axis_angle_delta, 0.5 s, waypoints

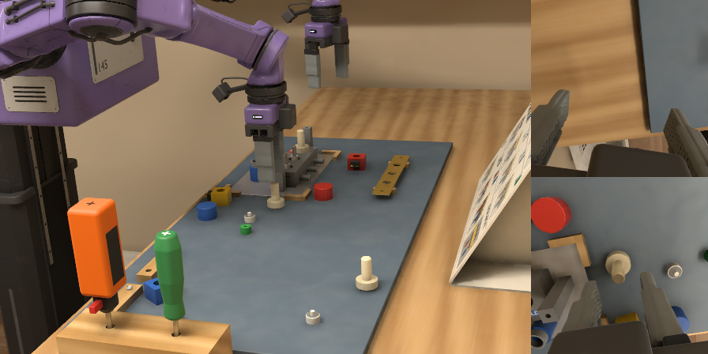R 441 -80 81, 0 0 -100, -1 -100 0, 40. L 430 363 136, 0 0 -100, -34 -94 0, 94. Base. Camera 898 -1375 558, -32 89 -34, 95 32 -7

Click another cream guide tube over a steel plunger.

right position: 0.4 0.0 -4.1; rotation: 0.25 -0.91 0.33 0.5
left position: 0.0 0.0 0.0; rotation: -0.60 -0.08 0.80 0.3
base: 0.0 0.0 -0.1
